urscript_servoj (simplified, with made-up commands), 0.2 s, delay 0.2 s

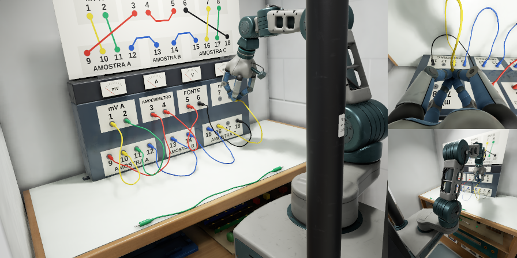R joints 80 -74 14 82 -8 59 -46, 586 -189 212, 43 2 -90, 61 73 31, 3, tips 0 -13 157, 13 0 157, 0 9 155, -8 0 155. Torso joints 582. Base. Camera -341 549 441, 83 -49 -28, -53 -84 -10
servoj([1.3932, -1.2868, 0.2413, 1.4227, -0.1327, 1.0346, -0.7986])
rq_move(251)
set_thumb([0.000, -0.013, 0.157])
set_index([0.013, 0.000, 0.157])
set_middle([0.000, 0.009, 0.155])
set_ring([-0.008, 0.000, 0.155])
set_torso([0.582])
set_base([0.000, 0.000, 0.0000])

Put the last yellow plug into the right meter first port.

servoj([1.3013, -1.2030, 0.3347, 1.3236, -0.0747, 1.0307, -0.7948])
rq_move(255)
set_thumb([0.000, 0.009, 0.143])
set_index([-0.018, 0.000, 0.135])
set_middle([0.000, -0.018, 0.136])
set_ring([0.019, 0.000, 0.135])
set_base([0.000, 0.000, 0.0001])
